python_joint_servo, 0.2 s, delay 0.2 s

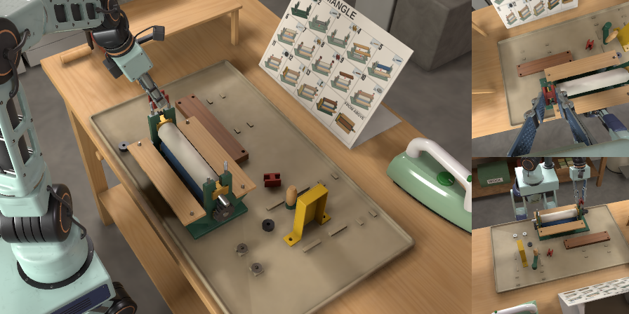R joints -57 -3 -17 124 -19 45 52, 383 211 228, 34 1 -94, 0 -100 -1, 25. Torso joints 368. Base. Camera -9 -695 1112, 37 55 -75, 83 -56 0
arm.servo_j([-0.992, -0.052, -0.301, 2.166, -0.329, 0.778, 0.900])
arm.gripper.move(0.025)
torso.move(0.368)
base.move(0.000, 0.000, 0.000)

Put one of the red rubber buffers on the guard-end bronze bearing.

arm.servo_j([-0.985, -0.023, -0.300, 2.195, -0.333, 0.725, 0.912])
arm.gripper.move(0.000)
